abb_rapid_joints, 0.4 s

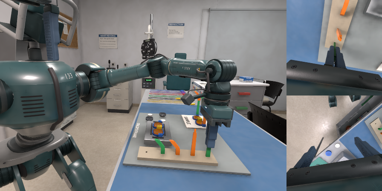R joints 156 32 -121 88 -38 103 -133, 378 -176 304, 0 0 -100, 0 100 0, 110. L joints 108 26 -108 60 -71 90 -119, 589 208 65, 0 0 -100, -49 87 0, 4. Torso joints 258. Base. Camera 662 -257 300, -55 81 -23, 82 57 3
T_ROB_R: MoveAbsJ [156.0,31.6,-121.2,87.8,-37.8,103.1,-133.4], vmax, fine, tool0;
T_ROB_R: g_MoveTo 110.0;
T_ROB_L: MoveAbsJ [108.0,26.3,-107.6,60.5,-71.3,90.1,-119.0], vmax, fine, tool0;
T_ROB_L: g_MoveTo 4.1;
Set_torso [258.4];
Set_base [0.0,0.0,0.0];

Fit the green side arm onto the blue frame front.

T_ROB_R: MoveAbsJ [156.0,31.5,-121.2,87.8,-37.7,103.2,-133.4], vmax, fine, tool0;
T_ROB_L: MoveAbsJ [112.1,28.8,-108.2,64.5,-69.5,92.2,-117.7], vmax, fine, tool0;
T_ROB_L: g_MoveTo 0.4;
